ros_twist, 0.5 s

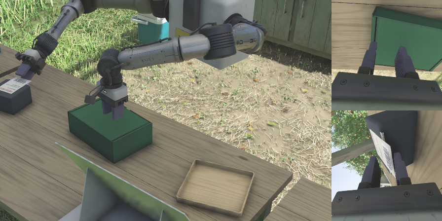R 633 -396 887, 85 30 -42, -40 -14 -91, 28. L 608 154 972, 0 0 -100, 2 -100 0, 36. Base. Camera 1420 1267 1846, -58 -62 -54, -74 68 1

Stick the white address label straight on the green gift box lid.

right_twist: {linear: {x: 0.000, y: 0.000, z: 0.000}, angular: {x: 0.00, y: 0.00, z: 0.00}}
right_gripper: {position: 0.000}
left_twist: {linear: {x: 0.000, y: 0.000, z: 0.000}, angular: {x: 0.00, y: 0.00, z: 0.00}}
left_gripper: {position: 0.036}
cmd_vel: {linear: {x: 0.000, y: 0.000}, angular: {z: 0.000}}
